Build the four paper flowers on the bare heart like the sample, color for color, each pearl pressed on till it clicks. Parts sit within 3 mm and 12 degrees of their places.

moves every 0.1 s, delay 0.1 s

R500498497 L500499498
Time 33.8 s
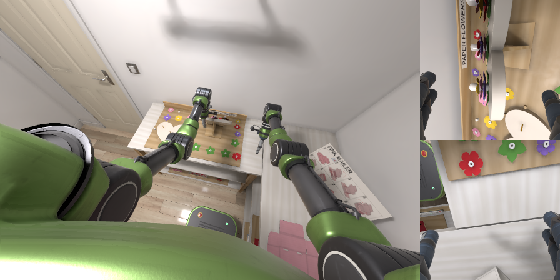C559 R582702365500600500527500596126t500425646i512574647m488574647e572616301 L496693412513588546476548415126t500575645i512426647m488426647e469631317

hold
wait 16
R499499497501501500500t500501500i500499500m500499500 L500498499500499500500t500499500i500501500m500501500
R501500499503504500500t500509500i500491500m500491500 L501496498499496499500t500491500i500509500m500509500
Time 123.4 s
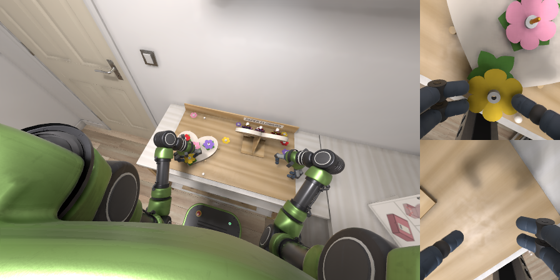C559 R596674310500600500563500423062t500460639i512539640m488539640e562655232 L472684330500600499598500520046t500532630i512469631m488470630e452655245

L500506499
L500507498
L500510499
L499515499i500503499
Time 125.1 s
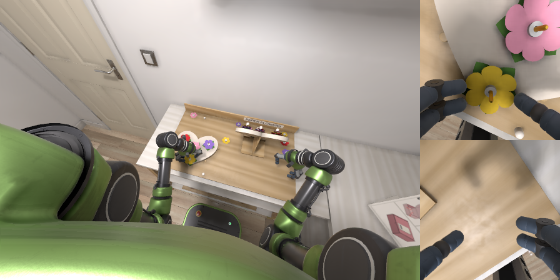C559 R596674310500600500563500423062t500460639i512539640m488539640e562655232 L472689330500600500598500520054t500537633i512465634m488466634e452654244

L499479502501500500500i500497505m500497505
L498480515502500501500i500499501
L496482532504500503500
L495487549506499504500
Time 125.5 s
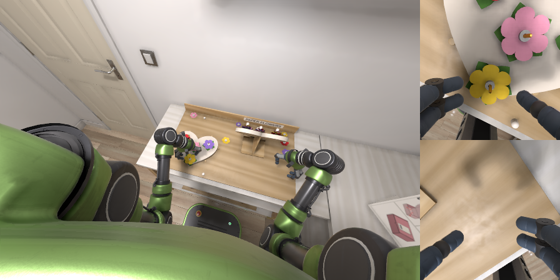C559 R596674310500600500563500423062t500460639i512539640m488539640e562655233 L472682334499600501598500520062t500540639i512461640m488461640e452655247

L494492558507499505500
L493496562509499506500
L493498563509500506500
L493500563510500506500
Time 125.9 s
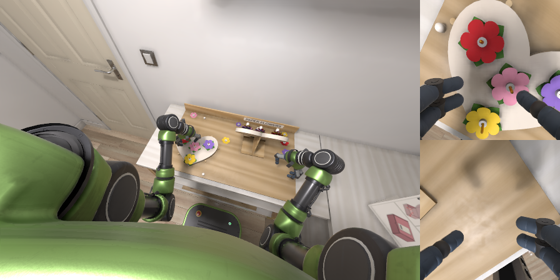C559 R596674310500600500563500423062t500460639i512539640m488539640e562655232 L470679354493599510598505521062t500540639i512461640m488461640e453655263

L494502564510499506500
L494504564511499507500
L494506563511499507500
L494508563511500507500
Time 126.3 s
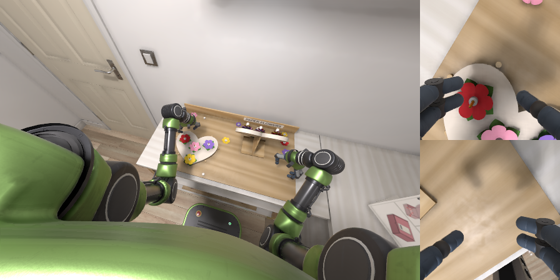C559 R596674310500600500563500423062t500460639i512539640m488539640e562655232 L467680380484596522597511523062t500540639i512461640m488461640e454652282

L495510562512499507500
L495511562513499507500
L495511560513499507500
L495513552512500507500
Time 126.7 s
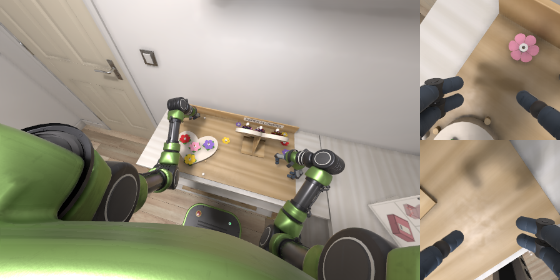C559 R596674310500600500563500423062t500460639i512539640m488539640e562655232 L465684403475590535595516526062t500540639i512461640m488461640e455648294

L496514540510500505500
L498511523
L499505509503500501500
hold
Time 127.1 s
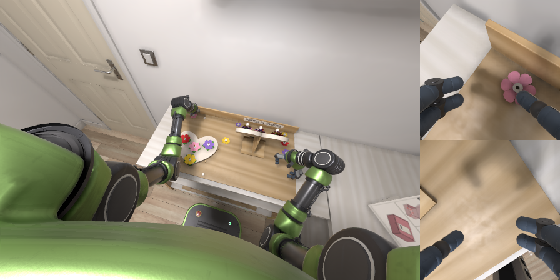C559 R596674310500600500563500423062t500460639i512539640m488539640e562655232 L464688414471586542594518527062t500540639i512461640m488461640e456645300

hold
hold
L497507503
L494513506
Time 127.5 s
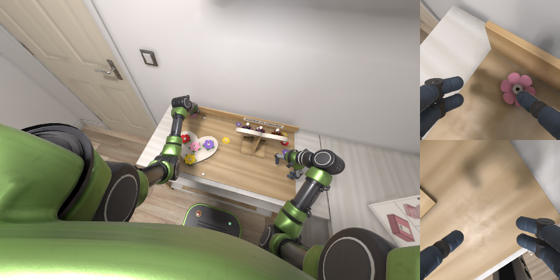C559 R596674310500600500563500423062t500460639i512539640m488539640e562655232 L464689414471586542594518527062t500540639i512461640m488461640e456645300

L494514506
L496511503
L499508500
L500507499
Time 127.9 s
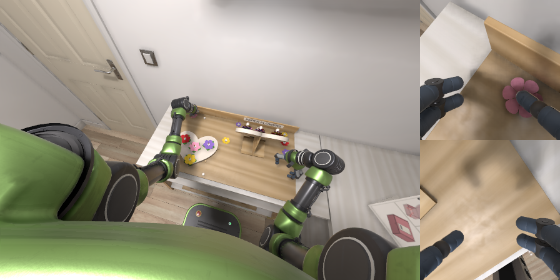C559 R596674310500600500563500423062t500460639i512539640m488539640e562655232 L462693416471586542594518527062t500540639i512461640m488461640e455644301

L500504496
L499502494501499500500
L499501486500498500500
L499501479500497501500
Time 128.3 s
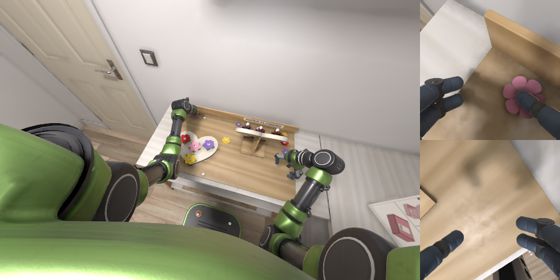C559 R596674310500600500563500423062t500460639i512539640m488539640e562655232 L462694415471586543594518528062t500540638i512461640m488461640e455645300

L499501473500496501500
L499501469500495500500t500500501
L499501467499494500500
L499500468499495500500
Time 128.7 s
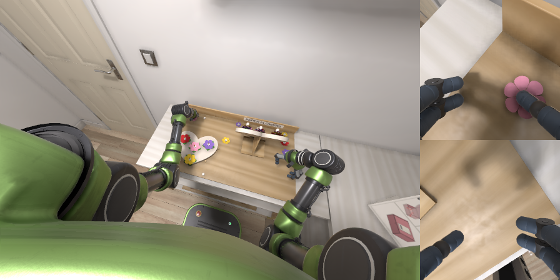C559 R596674310500600500563500423062t500460639i512539640m488539640e562655232 L462694406469585542593518533062t500540639i512461640m488461640e455648293

L499499477499496501500
L499496488
L499490496
L500485499
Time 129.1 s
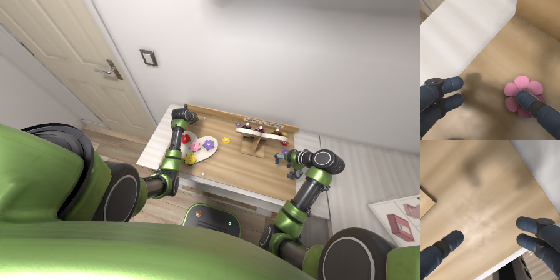C559 R596674310500600500563500423062t500460639i512539640m488539640e562655232 L461694399467586539591518537062t500540639i512461640m488461640e455651285

L501486500498499497500
L503491501495497494500
L505494503492495490500
L507497504490494488500
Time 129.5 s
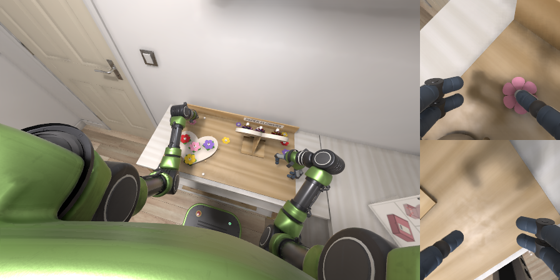C559 R596674310500600500563500423062t500460639i512539640m488539640e562655232 L463689400471589534591515539062t500540639i512461640m488461640e455650289

L507498505489493487500
L508500505489492487500
L508500505489492487500
L509500504489491487500
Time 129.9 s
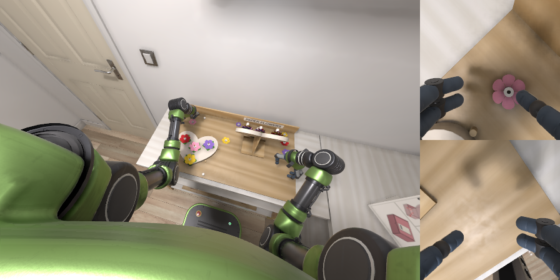C559 R596674310500600500563500423062t500460639i512539640m488539640e562655232 L465690401482596522589507545062t500540639i512461640m488461640e455647295

L509500505488491488500
L510501505488491489500
L509501505490492490500
L507501503492493492500
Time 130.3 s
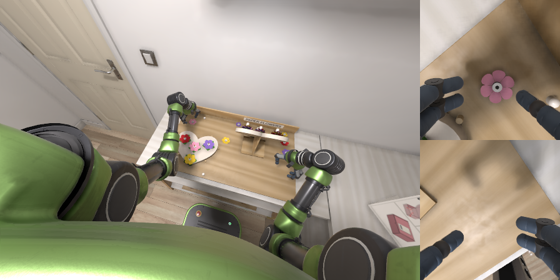C559 R596674310500600500563500423062t500460639i512539640m488539640e562655232 L469690403494600506584502554062t500540639i512461640m488461640e454643303

hold
L501499500498498498500
hold
hold
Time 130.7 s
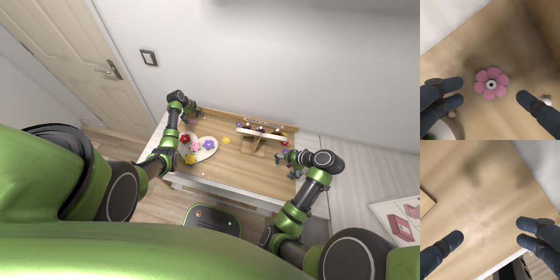C559 R596674310500600500563500423062t500460639i512539640m488539640e562655232 L470690403500600500582500558062t500540639i512461640m488461640e454641307

hold
L500500499500501500500t500496494i500504495m500504494
L500501499500503500500t500497500i500503500m500502500
L500502499500504500500t500490498i500507499m500507499
L500502499500504500500t500498500i500501500m500501500
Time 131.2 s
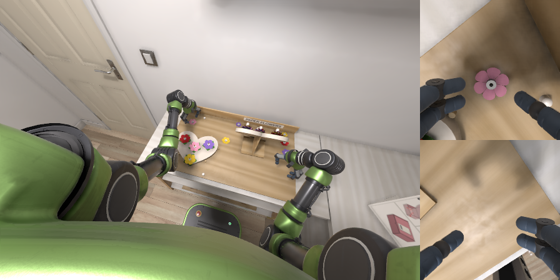C559 R596674310500600500563500423062t500460639i512539640m488539640e562655232 L470691403500600500583500556056t500537637i512464638m488464638e454641307

L500502498500504500500t500494497i500505498m500505498
L500502498500504500500t500491496i500508497m500508497
L500502498500504500500t500490496i500508497m500508497
L501503499500503500500t500505500i500496500m500496500
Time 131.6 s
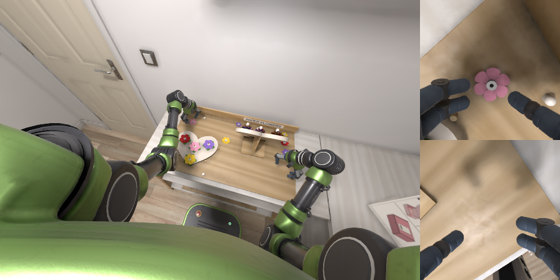C559 R596674310500600500563500423062t500460639i512539640m488539640e562655232 L470692403500600500586500552036t500526634i512472635m488473635e453641308

L500509499t500504498i500498498m500497498
L500516499t500510500i500493499m500493499
L500518499
L500514499
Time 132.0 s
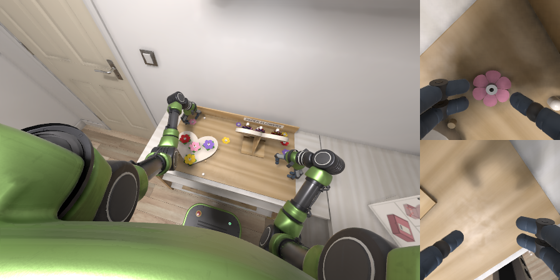C559 R596674310500600500563500423062t500460639i512539640m488539640e562655232 L471696403500600500586500550048t500533633i512468634m488468634e453640308

L500507499
hold
hold
hold
L500500499t500495496i500505496m500505496
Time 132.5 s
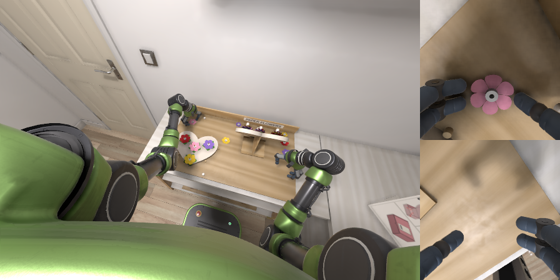C559 R596674310500600500563500423062t500460639i512539640m488539640e562655232 L471699403500600500586500550054t500536633i512465634m488466634e453640308

L500501499
hold
Lt500497499i500504499m500503499
Lt500495500i500505500m500505500
Lt500495500m500505500
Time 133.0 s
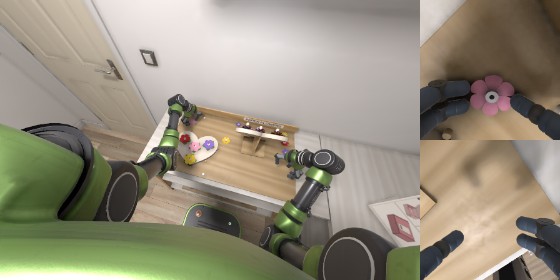C559 R596674310500600500563500423062t500460639i512539640m488539640e562655232 L471699403500600500586500550042t500530629i512471630m488471630e453640308

L500497499t500495500i500505500m500505500
L500495499t500495500i500505500m500505500
L500491499t500499500i500500501m500501500
L501488497t500497498i500501499m500501499
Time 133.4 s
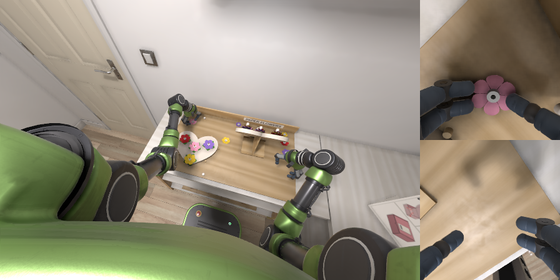C559 R596674310500600500563500423062t500460639i512539640m488539640e562655232 L471698403500600500586500550034t500526630i512475631m488475631e453640308

L505483491
L510480481
L518479468500501500500t500498499
L524481456
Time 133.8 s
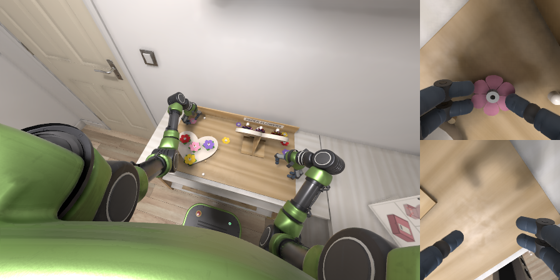C559 R596674310500600500563500423062t500460639i512539640m488539640e562655232 L472693401500600500586500550034t500525629i512475631m488475631e454642305

L529482449
L530483446
L531483447
L530484447
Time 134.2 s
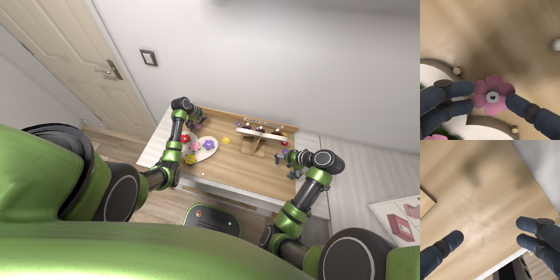C559 R596674310500600500563500423062t500460639i512539640m488539640e562655232 L483686382500600500587500550034t500526629i512475631m488475631e457650288

L530485447
L530487446
L531490446
L530495447
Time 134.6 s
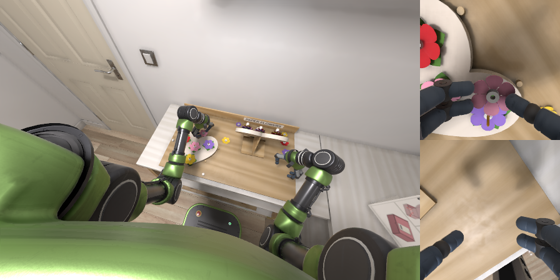C559 R596674310500600500563500423062t500460639i512539640m488539640e562655232 L492682366500600500587500550034t500526629i512475630m488475631e457653277

L525502454500501500500
L519507463
L511506478
hold
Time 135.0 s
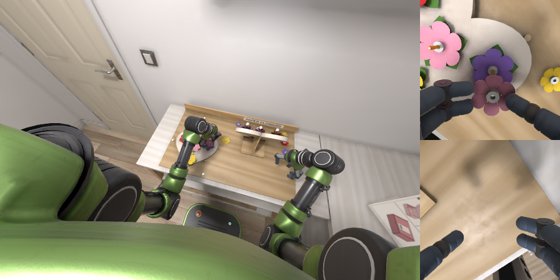C559 R596674310500600500563500423062t500460639i512539640m488539640e562655232 L502682348499600501587500549034t500526629i512475630m488475631e455655264

L501500498
hold
hold
L491503513
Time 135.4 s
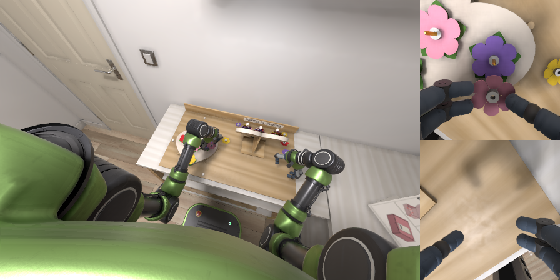C559 R596674310500600500563500423062t500460639i512539640m488539640e562655232 L503682347499600500587500549034t500526629i512475630m488475631e455655264

L484505525
L485507524
L492507513
L497507503
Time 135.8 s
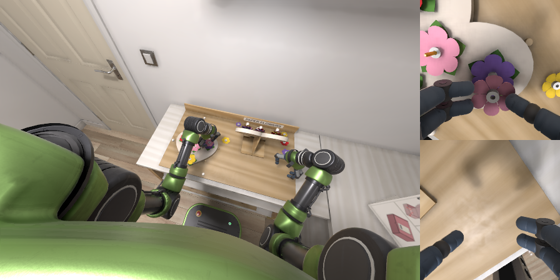C559 R596674310500600500563500423062t500460639i512539640m488539640e562655232 L499684353500600500587500549034t500526629i512475630m488475631e456655268

L499506499
L500508498
L500509499
L500511500
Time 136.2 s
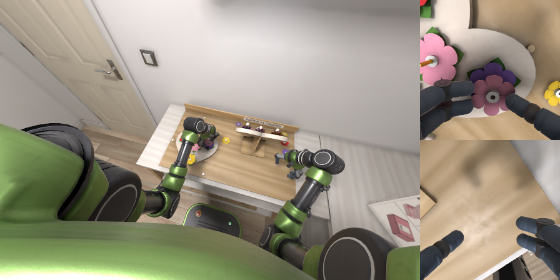C559 R596674310500600500563500423062t500460639i512539640m488539640e562655232 L499687354500600500587500549034t500526629i512475630m488475631e456655267

L499511499
L499508499
L500504499
L500501499
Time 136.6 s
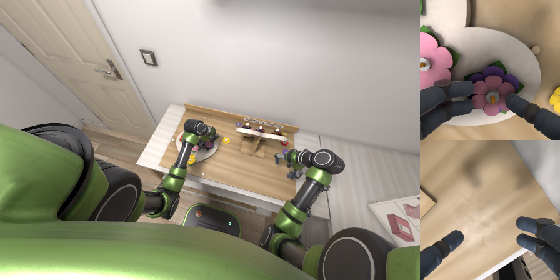C559 R596674310500600500563500423062t500460639i512539640m488539640e562655232 L499690354500600500587500549034t500526629i512475630m488475630e456655266

hold
hold
hold
L500499499t500499500i500501500m500501500
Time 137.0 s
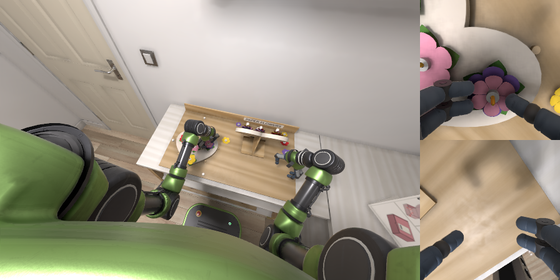C559 R596674310500600500563500423062t500460639i512539640m488539640e562655232 L499691354500600500587500549034t500526629i512475630m488475630e456655266

L500497499t500499500i500500501m500500501
L501495499t500502500i500498500m500498500
L500492499t500503500i500497500m500497500
L500482500t500505500i500496500m500495500
L501473501499500500500t500510505i500491505m500491505
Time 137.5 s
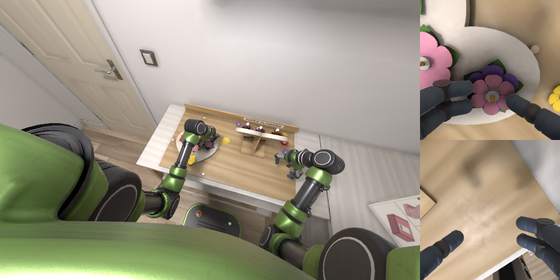C559 R596674310500600500563500423062t500460639i512539640m488539640e562655232 L499690354500600500587500549037t500527629i512473631m488473631e456655267

L506473504496501502500t500512509i500492507m500493507
L513480508491503505500t500508508i500493507m500494507
L519491512487505508500t500504505i500495505m500495505
L524497515484506509500
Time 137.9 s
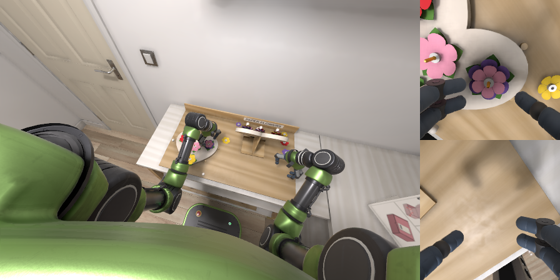C559 R596674310500600500563500423062t500460639i512539640m488539640e562655232 L501681356497600496588504548058t500539637i512464637m488464637e458654273

L525501515483506509500
L526502514483505509500
L525503513483505509500
L524504512483505508500
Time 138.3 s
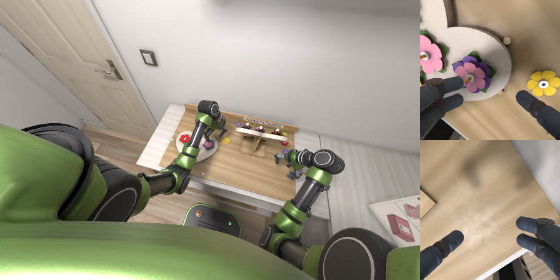C559 R596674310500600500563500423062t500460639i512539640m488539640e562655232 L510682361484595474589526537062t500540639i512461640m488461640e470645295

L523504512483505508500
L521505512483504507500
L518508510485503507500
L513510507488502505500
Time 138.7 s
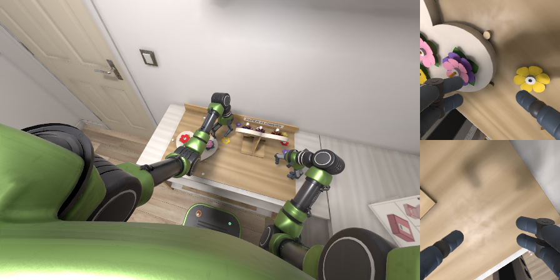C559 R595674310500600500563500423062t500460639i512539640m488539640e562655232 L518683365474587458588540526062t500540639i512461640m488461640e478637307

L507508503493502503500
hold
L500501499
hold
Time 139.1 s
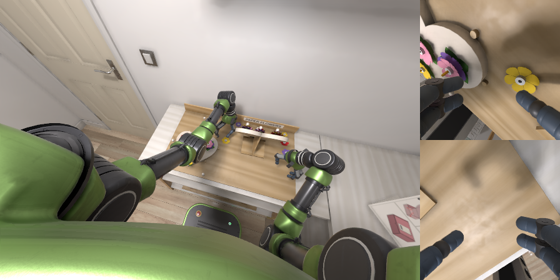C559 R595674309500600500563500423062t500460639i512539640m488539640e562655232 L521686366468580449586547519062t500540639i512461640m488461640e483629315

hold
L496505494
L492510490
L492512490
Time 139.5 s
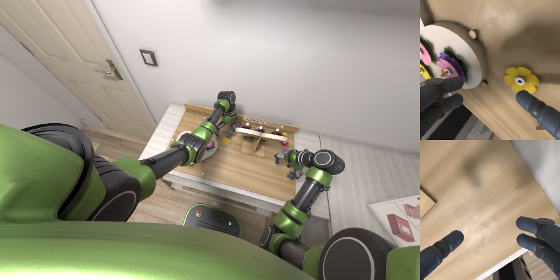C559 R595674310500600500563500423062t500460639i512539640m488539640e562655232 L521687366468580449586546519062t500540639i512461640m488461640e482631313

L495509494
L498508497
L499507499
L500505501
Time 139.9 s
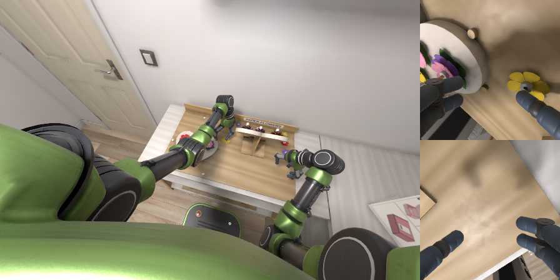C559 R596674310500600500563500423062t500460639i512539640m488539640e562655232 L519690364468580449586546519062t500540639i512461640m488461640e481632312

L500502505501499498500
L499501511502499497500t500501500
L498501517502499495500t500502500
L498502523502499494500
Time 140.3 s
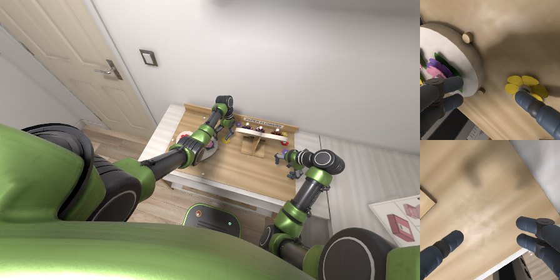C559 R595674310500600500563500423062t500460639i512539640m488539640e562655232 L519691366471581450587544520061t500539639i512461640m488461640e481630314

L499501525503498493500t500503500
L499499518
L499495509
L499489501t500502500
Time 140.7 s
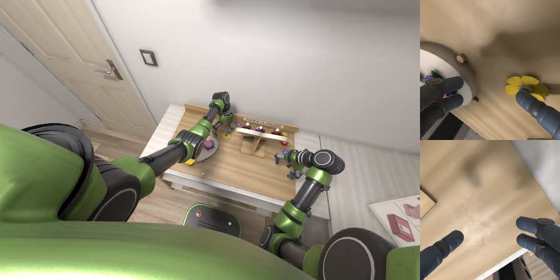C559 R595674310500600500563500423062t500460639i512539640m488539640e562655232 L519692373477584451590538523062t500540639i512461640m488461640e480627318

L500485499t500501500
L501487498504500498500t500499500
L503493498508501496500
L505498498513501493500
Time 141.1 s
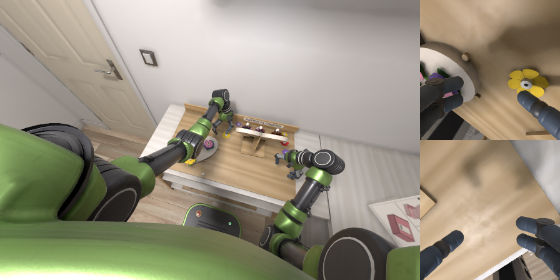C559 R595674310500600500563500423062t500460639i512539640m488539640e562655232 L519688374478585453590537524064t500541639i512461640m488461640e480628318

L507500500517501491500
L509502500519501490500
L509503500519501490500
L510504499519501490500
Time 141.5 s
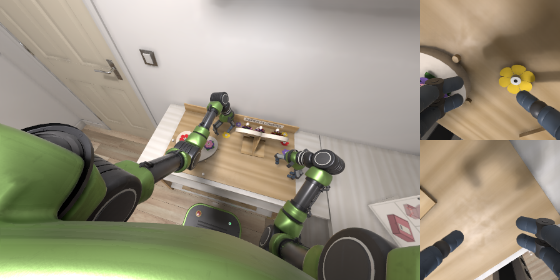C559 R595674310500600500563500423062t500460639i512539640m488539640e562655232 L522688375486594470593523528063t500540639i512461640m488461640e476636308

L510504499519501491500
L510504499517501492500
L508503499514501494500
L504501499509501496500
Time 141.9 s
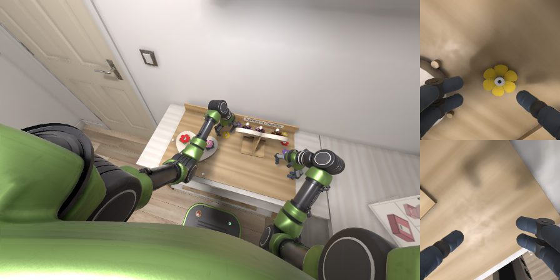C559 R596674310500600500563500423062t500460639i512539640m488539640e562655232 L526690375497600492595506530063t500540639i512461640m488461640e473644298

L502500500
hold
hold
hold
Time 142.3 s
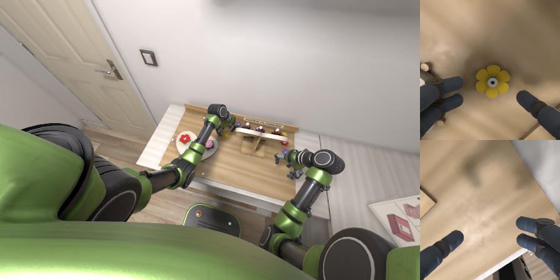C559 R596674310500600500563500423062t500460639i512539640m488539640e562655232 L528690376500600500596500529063t500540639i512461640m488461640e471646294

L499500499500499500500t500496495i500504495m500504495
L499501499t500494499i500504499m500504499
L499502500t500497496i500502496m500503496
L500502500500499500500t500495498i500503499m500503499
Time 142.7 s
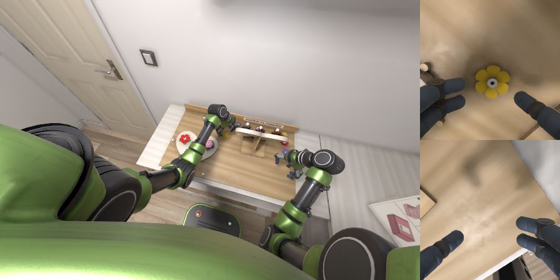C559 R596674310500600500563500423062t500460639i512539640m488539640e562655232 L528691376500600500595500530055t500536636i512464638m488464638e471646294

L500502500t500490497i500507498m500507498
L500502500t500500499i500501500m500500499
L499502500500499500500t500504499i500498498
L499504500
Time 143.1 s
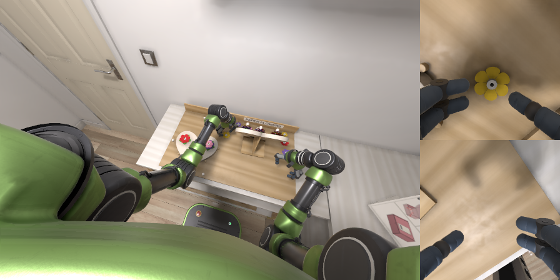C559 R595674310500600500563500423062t500460639i512539640m488539640e562655232 L528692376500600500595500531047t500531634i512468636m488468636e471646294

L499510500i500498499m500498499
L500517499
L500517499
L500513499
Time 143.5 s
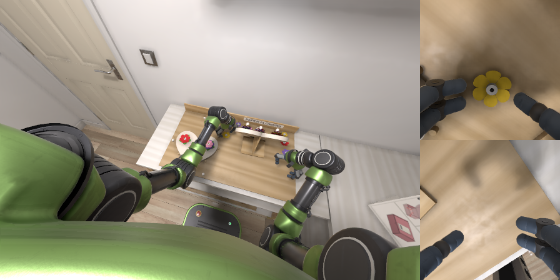C559 R596674310500600500563500423062t500460639i512539640m488539640e562655232 L528697376500600500595500532054t500536633i512465635m488465635e471646294

L499507499
L499503499
hold
hold
hold
